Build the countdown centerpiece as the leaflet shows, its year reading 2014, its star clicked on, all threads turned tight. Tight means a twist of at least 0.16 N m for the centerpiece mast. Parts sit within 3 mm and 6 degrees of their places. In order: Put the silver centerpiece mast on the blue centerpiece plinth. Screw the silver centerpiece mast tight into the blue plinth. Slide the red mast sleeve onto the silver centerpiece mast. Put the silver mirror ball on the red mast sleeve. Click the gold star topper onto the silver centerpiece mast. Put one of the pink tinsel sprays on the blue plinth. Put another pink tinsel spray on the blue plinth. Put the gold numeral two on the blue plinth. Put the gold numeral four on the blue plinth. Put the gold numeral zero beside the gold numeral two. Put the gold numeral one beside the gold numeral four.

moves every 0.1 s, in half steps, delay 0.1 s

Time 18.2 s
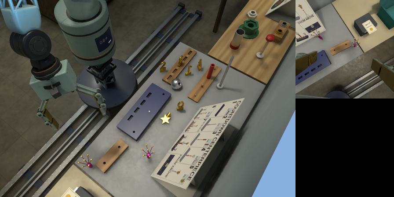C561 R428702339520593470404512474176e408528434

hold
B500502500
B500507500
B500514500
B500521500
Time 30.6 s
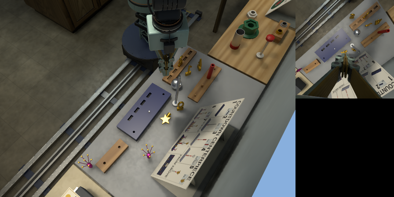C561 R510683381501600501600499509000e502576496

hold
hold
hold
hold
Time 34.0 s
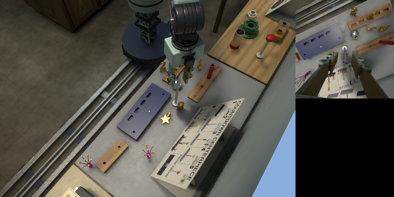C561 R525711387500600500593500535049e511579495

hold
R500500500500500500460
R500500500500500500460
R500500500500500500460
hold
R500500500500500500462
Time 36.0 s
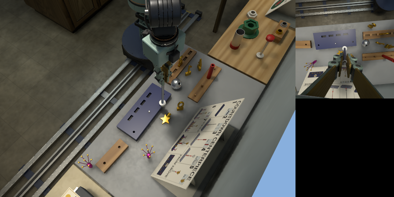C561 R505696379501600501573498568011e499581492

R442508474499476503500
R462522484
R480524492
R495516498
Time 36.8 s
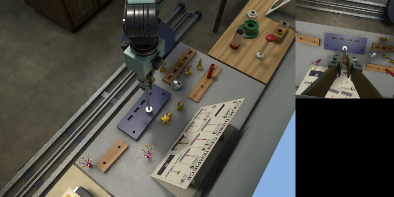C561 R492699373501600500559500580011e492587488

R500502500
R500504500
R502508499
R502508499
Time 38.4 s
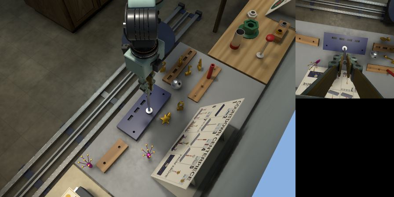C561 R492702373501600500567500575011e492588488

R500500500500580500500
R500500500500580500500
R500500500500580500500
R502500499500580500500
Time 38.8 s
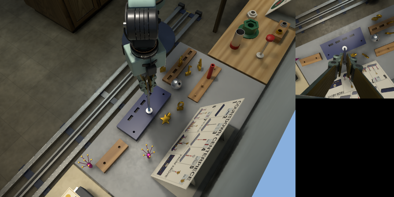C561 R492702373501600500595500531011e492588488

R502500499502580499500
R502500499502580499500
R502500499500580500500
R503500501500580500500
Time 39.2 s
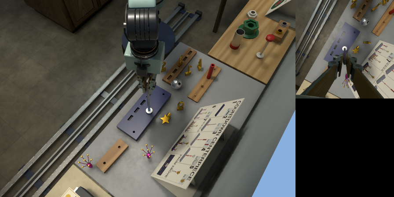C561 R492702373500600500596500471011e492588488

R503500501500580500500
R502500499500580500500
R502500499500580500500
R502500499499580498500
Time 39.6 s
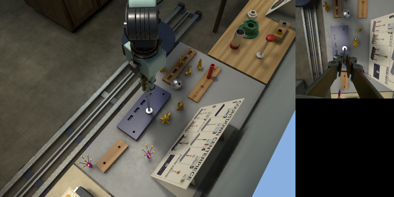C561 R491702373500600500556500417011e492588488

R503500501499580498500
R502500499499580498500
R504500499502582499500
R504500499502580499500
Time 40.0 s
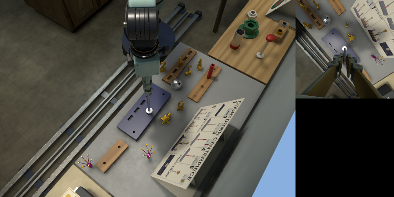C561 R491702373500600500505500400011e492588488

R504500499499580498500
R502500499499580498500
R502500499499580498500
R504500499500580500500
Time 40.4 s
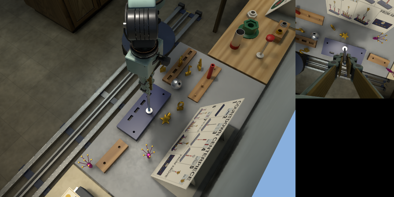C561 R491702373500600500447500415011e492588488

R504500499500580500500
R504500499500580500500
R502500499500574500500
R502500499499546498500
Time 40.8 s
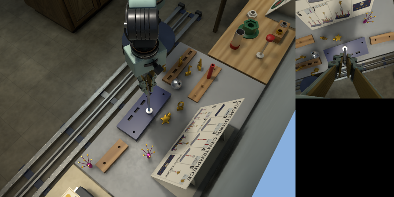C561 R492702373500600500408500460011e492588488

R501500497499516498500
hold
hold
R500500500500500500500
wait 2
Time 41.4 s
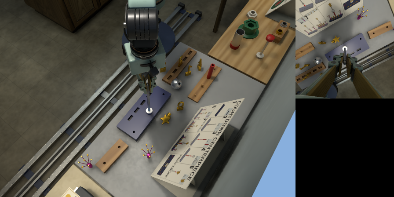C561 R492702374500600500404500473011e492588488

hold
R500500500500498500510
R500500500500500500509
R500500500500500500500
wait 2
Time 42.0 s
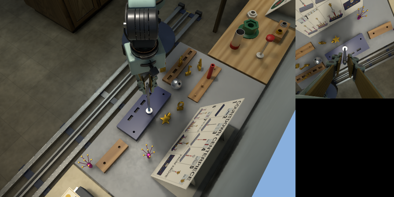C561 R492702374500600500404500473020e492588488

R502500499
R502500499500488500500
R500500500500456500500
R500500500500430500500
R500500500500420500500
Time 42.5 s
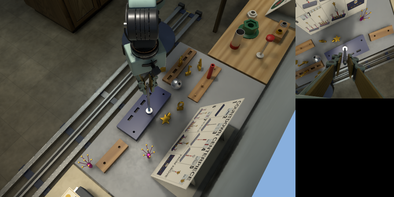C561 R492702373500600500409500460020e492588488

R500500500500420500500
R500500500499420498500
R500500500499420498500
R500500500500422500500
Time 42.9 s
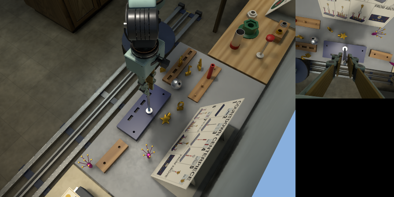C561 R492702373501600500448500415020e492588488

R500500500500422500500
R500500500500420500500
R498500501498420501500
R500500500498420501500
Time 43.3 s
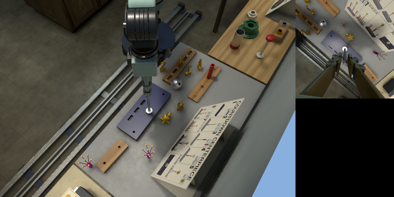C561 R492702373501600500505500400020e492588488

R500500500500422500500
R500500500500422500500
R500500500500420500500
R500498500500420500500
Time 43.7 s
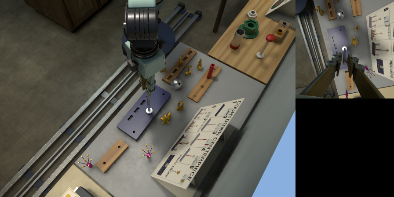C561 R492702373501600500567500426020e492588488

R500502500500420500500
R500502500500422500500
R500500500500422500500
R500500500500420500500
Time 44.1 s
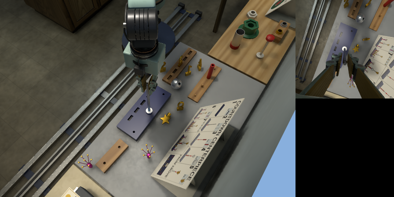C561 R492702373501600500595499470020e492588488

R500500500500420500500
R500500500500422500500
R500500500498422501500
R500500500498420501500
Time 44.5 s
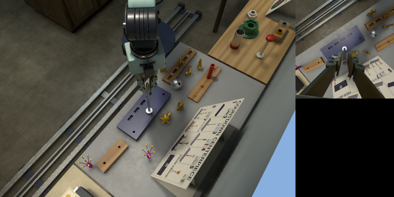C561 R492702373501600500596499529020e492588488

R500498500500420500500
R501500497500422500500
R500502500500422500500
R501500502500420500500
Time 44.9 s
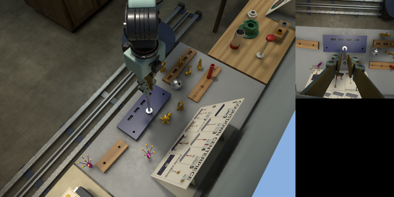C561 R492702373500600500556500583020e492588488

R500500500500420500500
R500500500500420500500
R500500500500422500500
R500500500500422500500
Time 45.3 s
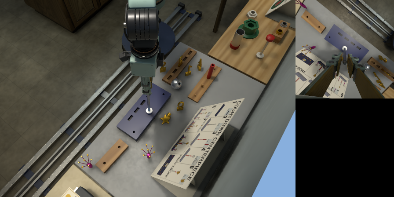C561 R492702373500600500506500600020e492588488

R500500500500420500500
R500500500499420498500
R500500500499420498500
R500500500498422501500
